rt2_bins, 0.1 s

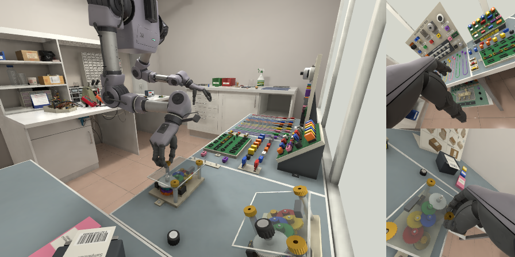R 289 -356 86, 2 0 -100, -38 -93 0, 18, tips 15 31 124, 22 63 125, 5 64 125, -12 43 56, -28 40 51. L 290 321 190, 24 0 -97, -97 0 -24, 96, tips 15 12 123, 26 -105 124, 5 -106 125, -16 -106 122, -40 -102 103. Base. Camera 503 -867 391, -22 92 -31, 97 22 -1

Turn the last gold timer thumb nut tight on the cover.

0 128 127 128 127 128 110 248 128 128 128 128 128 128 128 128 128 128 128 128 128 128 128 128 128 128 128 128 128 0 128 128 128 128 128 128 128 128 128 128 128 128 128 128 128 128 128 128
